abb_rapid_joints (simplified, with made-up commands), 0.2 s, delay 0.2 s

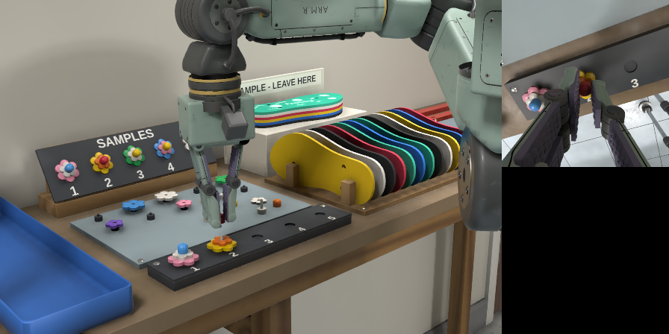R joints 47 109 -73 127 -65 91 -79, 557 132 60, 1 0 -100, -31 -95 0, 11. Torso joints 543. Base. Camera -98 581 357, 76 -58 -29, -61 -79 -3
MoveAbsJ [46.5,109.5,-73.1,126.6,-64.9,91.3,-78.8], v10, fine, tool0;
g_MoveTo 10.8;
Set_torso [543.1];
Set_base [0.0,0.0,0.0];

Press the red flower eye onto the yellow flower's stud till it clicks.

MoveAbsJ [46.1,109.4,-73.1,127.2,-64.6,90.9,-78.0], v20, fine, tool0;
g_MoveTo 7.3;
Set_base [0.0,-0.1,0.0];
